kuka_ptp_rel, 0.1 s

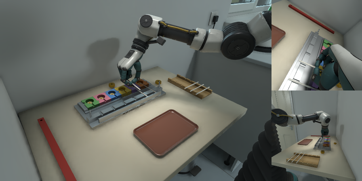R joints 39 16 61 45 -82 -46, 581 -276 72, -11 11 -99, 75 67 -1, 0, tips 17 37 106, 20 52 108, 6 44 64, -10 42 58, -22 41 52. Torso joints 426. Base. Camera 508 326 425, 8 -84 -53, -99 -10 2

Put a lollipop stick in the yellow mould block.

PTP_REL {A1 2.57, A2 -0.58, A3 -6.48, A4 0.22, A5 1.91, A6 -3.88}
